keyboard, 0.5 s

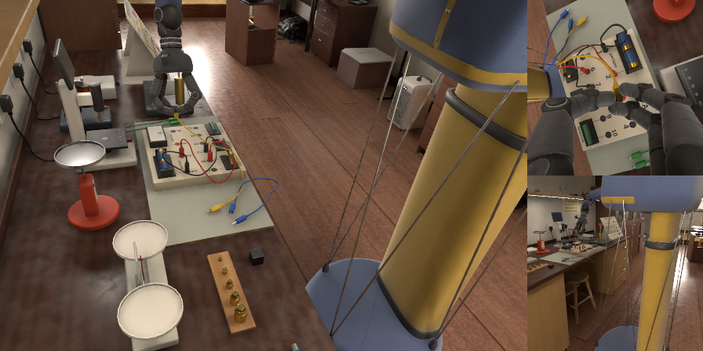R -204 521 986, 13 90 -42, -99 16 5, 0, tips 0 -11 159, 15 15 163, -15 0 156. Base. Camera 1431, 5 59 81, 100 -9 0

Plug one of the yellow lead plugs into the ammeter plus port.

> f32 w3 k19 e27
